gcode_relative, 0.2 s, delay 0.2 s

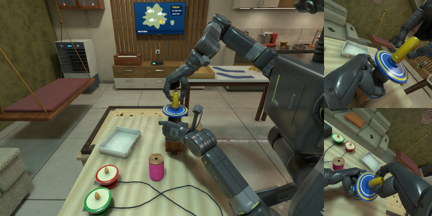R 460 -42 252, 0 -1 -100, 100 7 0, 20, tips 16 30 124, 24 65 125, 6 64 124, -10 42 57, -22 42 51. L 462 -34 136, -3 -93 -37, -100 3 0, 28, tips 16 -17 108, 16 -75 107, 6 -45 62, -10 -43 56, -22 -42 51. Base. Camera 422 575 537, 13 -87 -47, -99 -15 0

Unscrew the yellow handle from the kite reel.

T1 G91 G1 X0.0 Y0.5 Z0.1 A0.3 B-0.4 C17.3 S5.3
T1 M100 (thumb) -0.3 -2.3 1.0
T2 G91 G1 X0.0 Y0.0 Z0.0 A0.0 B0.0 C0.0 S13.2
